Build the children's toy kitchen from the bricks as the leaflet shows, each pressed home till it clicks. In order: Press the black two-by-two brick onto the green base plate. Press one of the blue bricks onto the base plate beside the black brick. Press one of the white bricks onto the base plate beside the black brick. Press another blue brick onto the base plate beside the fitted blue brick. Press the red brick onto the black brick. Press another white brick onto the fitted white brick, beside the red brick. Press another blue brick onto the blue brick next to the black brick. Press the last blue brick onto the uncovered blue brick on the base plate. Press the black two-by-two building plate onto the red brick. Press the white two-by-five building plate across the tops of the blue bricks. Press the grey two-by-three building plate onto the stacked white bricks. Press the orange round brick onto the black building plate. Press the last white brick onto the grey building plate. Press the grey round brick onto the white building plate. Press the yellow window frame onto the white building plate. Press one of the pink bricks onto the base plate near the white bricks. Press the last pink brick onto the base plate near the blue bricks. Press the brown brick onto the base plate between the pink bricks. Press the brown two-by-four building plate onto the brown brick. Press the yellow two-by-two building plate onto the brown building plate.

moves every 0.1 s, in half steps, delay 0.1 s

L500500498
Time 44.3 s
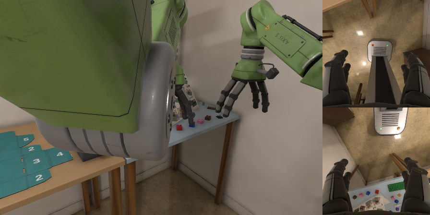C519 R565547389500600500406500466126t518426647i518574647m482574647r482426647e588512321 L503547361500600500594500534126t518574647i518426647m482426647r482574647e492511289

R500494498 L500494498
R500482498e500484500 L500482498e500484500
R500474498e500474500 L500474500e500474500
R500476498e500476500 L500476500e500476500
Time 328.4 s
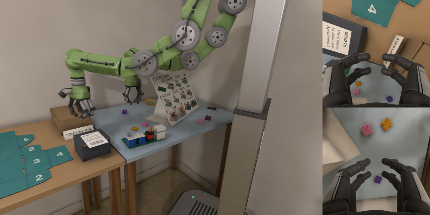C519 R462585518500600499413500450025t518480647i518521646m482521647r482479647e540524514 L413585455501600499417501556023t519519630i518480630m482481631r482519631e488520438

hold
hold
hold
hold
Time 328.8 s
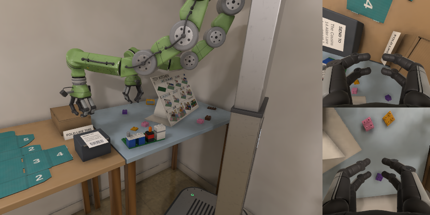C519 R462584518500600500413500450025t518480647i518521646m482521647r482479647e540524515 L413585455501600500417501556023t519519630i518480630m482481631r482519631e488520439

hold
hold
hold
hold
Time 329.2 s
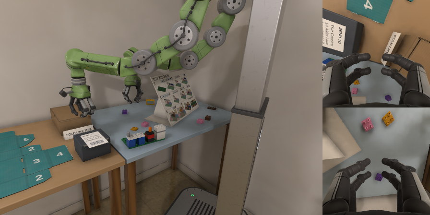C519 R461585519500600500413500450025t518480647i518521646m482521647r482479647e539524515 L412585456501600499417501556023t519519630i518480630m482481631r482519631e488520440

hold
hold
hold
hold
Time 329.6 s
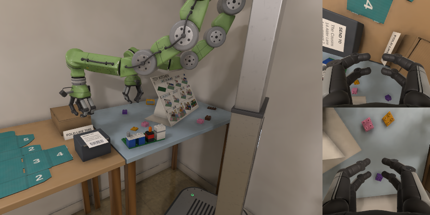C519 R462584518500600500413500450025t518480647i518521646m482521647r482479647e539524515 L413585455501600500417501556023t519519630i518480630m482481631r482519631e488520439

L502498504
hold
hold
hold
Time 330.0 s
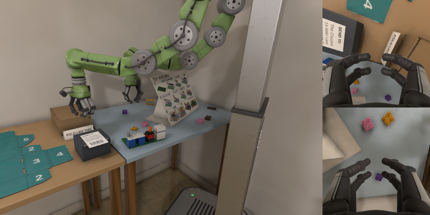C519 R462584519500600500413500450025t518480647i518521646m482521647r482479647e539524515 L412585456501600500417501556023t519519630i518480630m482481631r482519631e488520440

R505498507500498500500
R507500516500494500500
R513504534500488500500
R519504549500482500500
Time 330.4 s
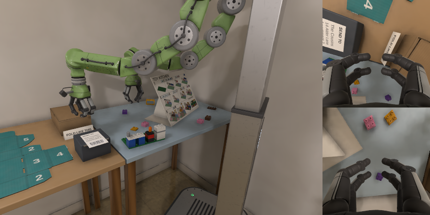C519 R463585522500600500416500446025t518480647i518521646m482521647r482479647e540524517 L412585455501600500417501556023t519519630i518480630m482481631r482519631e488520440

R523506566500476500500
R527508580500472500500
R530510590500468500500
R532512594502466501500
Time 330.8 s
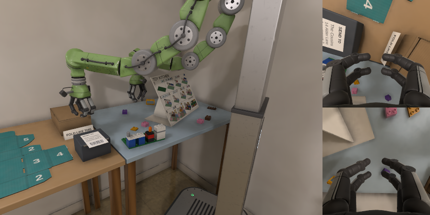C519 R468587539500600500429500430025t518480647i518521646m482521647r482479647e543526523 L412585456501600500417501556023t519519630i518480630m482481631r482519631e488520440

R533512595502466501500
R533510595500466500500
R533510598500464500500
R532510596502464501500
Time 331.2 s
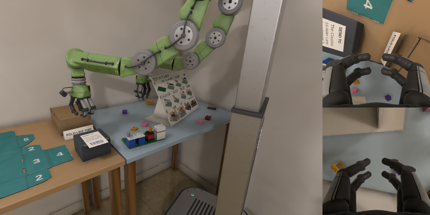C519 R474590560500600499449499414025t518480647i518521646m482521647r482479647e546525530 L412585456501600500417501556023t519519630i518480630m482481631r482519631e488520440

R533510595502466501500
R532510594503466500500
R529508587503468500500
R526508576500472500500
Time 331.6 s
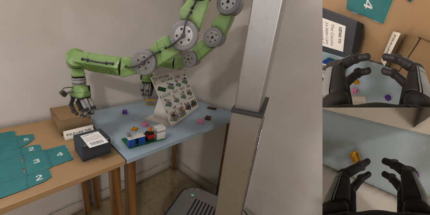C519 R480592580500600500473500404025t518480647i518521646m482521647r482479647e546523539 L412585456501600500417501556023t519519630i518480630m482481631r482519631e488520440

R521510562500478500500
R517510548502482501500
R513510531503488500500
R510508519503492500500
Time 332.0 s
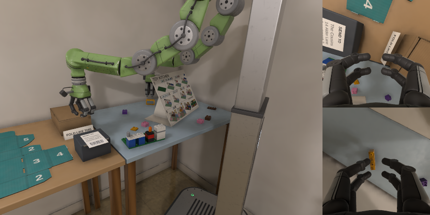C519 R484594590500600499486499401025t518480647i518521646m482521647r482479647e545521544 L412585456501600500417501556023t519519630i518480630m482481631r482519631e488520440

R506504508
R503500503
R500498500500500500500
hold
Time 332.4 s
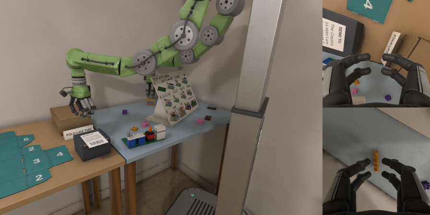C519 R484595592500600500488500401025t518480647i518521646m482521647r482479647e545520545 L413585456501600500417501556023t519519630i518480630m482481631r482519631e488520440

hold
hold
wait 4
R503504497
R501510498
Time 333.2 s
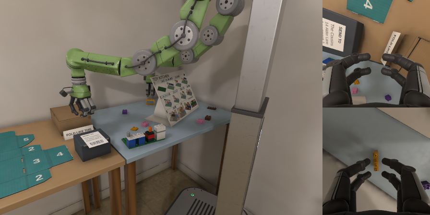C519 R484596592500600500488500401025t518480647i518521646m482521647r482479647e545520545 L413585456501600500417501556023t519519630i518480630m482481631r482519631e488520440

R501520498500498500500
R500526500
R500530500499498502500
R503528500
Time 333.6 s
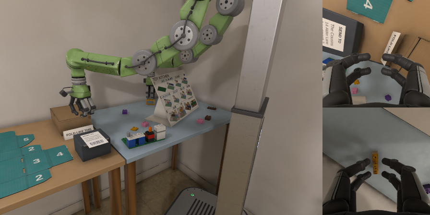C519 R484602592500600499489499401025t518480647i518521646m482521647r482479647e543519546 L412585456501600500417501556023t519519630i518480630m482481631r482519631e488520440

R503520500
R503510500t500503500i500498500m500497500r500503500
R503504500502500501500t500505500i500496500m500495500r500505500
Rt500505500i500496500m500495500r500505500
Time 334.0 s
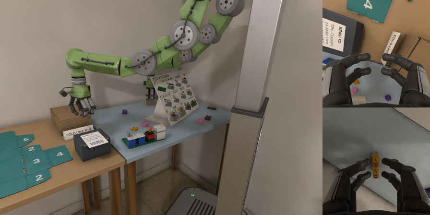C519 R484605592500600500490500401021t518482647i518519646m482519647r482481647e543519547 L412585456501600500417501556023t519519630i518480630m482481631r482519631e488520440

R503500497t500505500i500496500m500495500r500505500
Rt500505500i500496500m500495500r500505500
Rt500505500i500496500m500495500r500505500
Rt500501500i500499500m500498500r500501500
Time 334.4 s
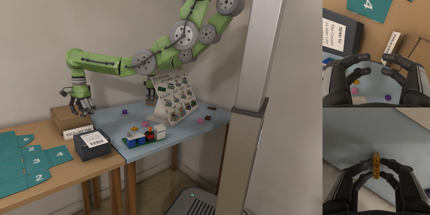C519 R484605592499600500490500401013t518487647i518516647m482515647r482485647e543519547 L413585456501600500417501556023t519519630i518480630m482481631r482519631e488520440

Rt500511494i500484493m500483492r500516492
R503500500t500521488i500470483m500469482r500530482
Rt500528483i500461475m500461473r500539474
R503496500m500462475r500538476
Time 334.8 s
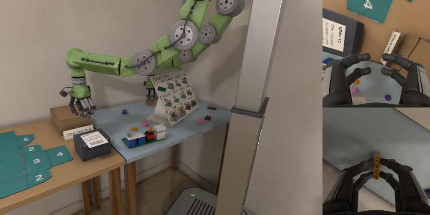C519 R484605592500600500490500401009t518489646i518514645m482513646r482488645e543519547 L412585456501600500417501556023t519519630i518480630m482481631r482519631e488520440

R503492500t500526485i500463477
R503486500
R501476498r500537477
R501470498
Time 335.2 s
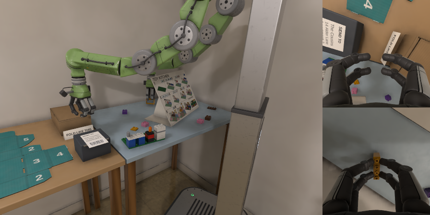C519 R484603592499600500490500401009t518489646i518514645m482513646r482488645e543520546 L413585456501600500417501556023t519519630i518480630m482481631r482519631e488520440

R503468500
R503468500
R504476498
R501484498
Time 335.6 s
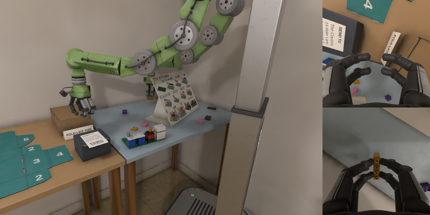C519 R484597592499600500490500401009t518489646i518514645m482513646r482488645e545520545 L413585456501600500417501556023t519519630i518480630m482481631r482519631e488520440

R501492498
hold
hold
R501498493500498500500
R497496482500496500500
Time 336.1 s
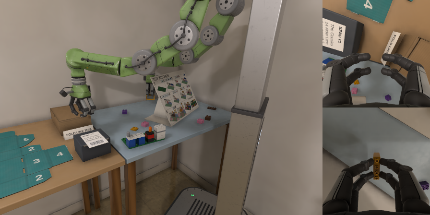C519 R484596592499600500490500401009t518489646i518514645m482513646r482488645e545520545 L412585456501600500417501556023t519519630i518480630m482481631r482519631e488520440

R491490467500492500500
R486486452500488500500
R477484434500482500500
R471482419500478500500
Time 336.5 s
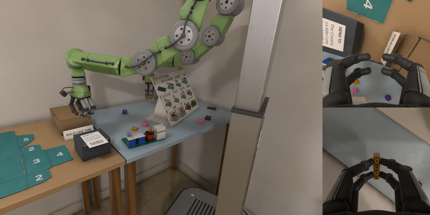C519 R481594584500600500497500400009t518489646i518514645m482513646r482488645e545522540 L413585456501600500417501556023t519519630i518480630m482481631r482519631e488520440

R470478410500476500500
R468478406498476499500
R467478405498476499500
R468478406499476502500
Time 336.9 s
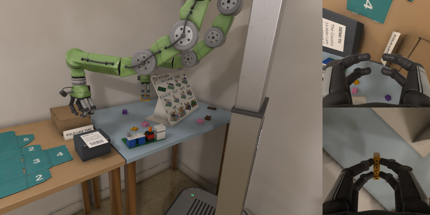C519 R475590567500600500513500401009t518489646i518514645m482513646r482488645e545524533 L412585456501600500417501556023t519519630i518480630m482481631r482519631e488520440

R472482412499476502500
R473482423499478502500
R479484438498484499500
R484486450498488499500
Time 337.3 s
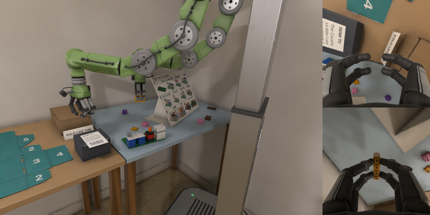C519 R467586546500600500531500405009t518489646i518514645m482513646r482488645e542523525 L412585456501600500417501556023t519519630i518480630m482481631r482519631e488520440

R490490465499490502500
R495494478499494502500
R499496489
R501498496500498500500
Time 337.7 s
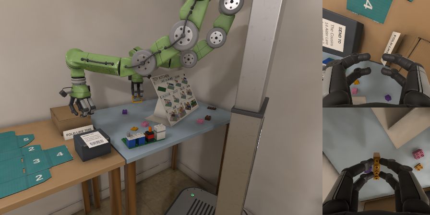C519 R465584539500600500537500407009t518489646i518514645m482513646r482488645e541523523 L412585456501600500417501556023t519519630i518480630m482481631r482519631e488520440

hold
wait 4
R503498503
hold
hold
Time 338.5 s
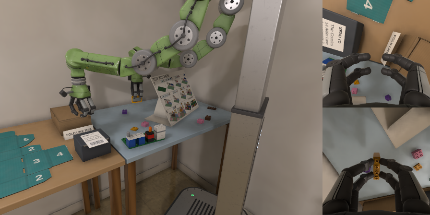C519 R465584539500600500538500407009t518489646i518514645m482513646r482488645e541523523 L412585456501600500417501556023t519519630i518480630m482481631r482519631e488520440

hold
B499502501
B494508503
R503498500 B487517506
B479527510
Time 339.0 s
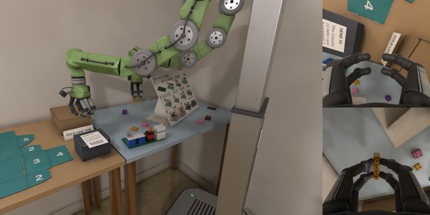C519 R464584537500600499538499408009t518489646i518514645m482513646r482488645e541523518 L413585453501600499417501556023t519519630i518480630m482481631r482519631e488520434

B473535514
B468542517
B464547518
B461550519
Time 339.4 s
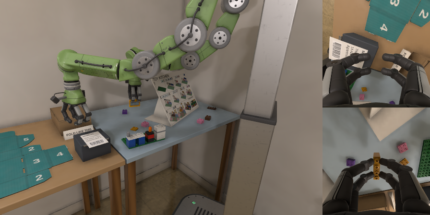C519 R464584511500600500542500409009t518489646i518514645m482513646r482488645e540523495 L416585425501600500415501552023t519519630i518480630m482481631r482519631e492520408

B459551520
B459552521
B461550520
B464547519
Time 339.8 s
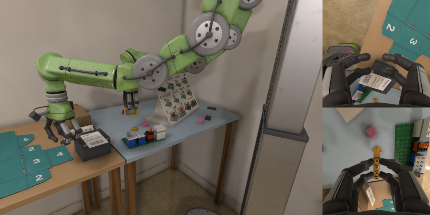C519 R464584476500600500548500412009t518489646i518514645m482513646r482488645e541523465 L421585387501600500412501547023t519519630i518480630m482481631r482519631e499520375

B467543517
B472537515
B477529511
B484520508
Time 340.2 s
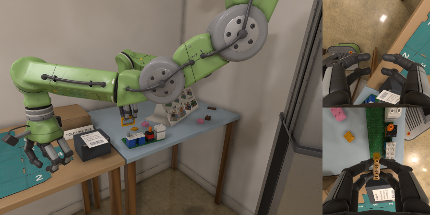C519 R466584447500600500552500415009t518489646i518514645m482513646r482488645e543522443 L427585356501600500409501542023t519519630i518480630m482481631r482519631e505520352

B491511504
hold
hold
hold
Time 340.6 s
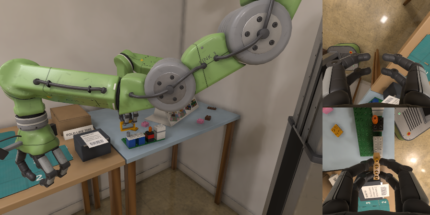C519 R467584442500600500553500415009t518489646i518514645m482513646r482488645e544522439 L429585350501600500409501541023t519519630i518480630m482481631r482519631e506520348

hold
hold
hold
hold
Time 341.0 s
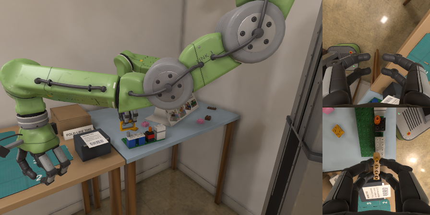C519 R466584442500600500553500415009t518489646i518514645m482513646r482488645e544523439 L429585351501600500409501541023t519519630i518480630m482481631r482519631e506520347

hold
hold
hold
hold
